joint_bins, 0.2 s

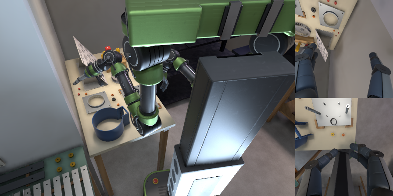R joints -36 9 103 38 -97 116, 407 95 1046, 0 0 -100, 33 -94 0, 29, tips 0 -24 145, 12 23 146, -12 23 146. L joints 26 -7 136 -49 -91 -89, 402 500 1184, 48 42 -77, -55 83 11, 126, tips 0 75 145, 12 -74 147, -12 -74 147. Torso joints 792. Base. Camera -462 300 1867, 70 -11 -71, -14 -99 1

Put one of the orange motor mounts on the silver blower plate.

127 127 130 128 130 131 61 128 128 128 128 128 128 128 128 128 128 128 128 128 128 128 255 128 128 128 128 128 128 128 128 128 128 128 128 128
